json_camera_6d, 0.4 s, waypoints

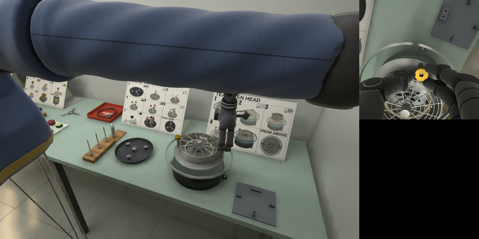R 183 105 858, -1 85 52, -7 52 -85, 14, tips 0 -18 176, 15 19 178, -15 18 178. Base. Camera 725, 0 -85 -53
{"arm": {"position": [0.183, 0.105, 0.858], "rotation": [0.997, 0.047, -0.055, -0.071, 0.520, -0.851], "gripper": 0.014, "thumb": [0.000, -0.018, 0.176], "index": [0.015, 0.019, 0.178], "middle": [-0.015, 0.018, 0.178]}, "base": [0.000, 0.000, 0.000]}

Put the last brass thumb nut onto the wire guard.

{"arm": {"position": [0.185, 0.104, 0.858], "rotation": [0.656, 0.402, -0.638, -0.755, 0.338, -0.562], "gripper": 0.000, "thumb": [0.000, -0.008, 0.173], "index": [0.015, 0.011, 0.175], "middle": [-0.015, 0.011, 0.176]}, "base": [0.000, 0.000, 0.000]}
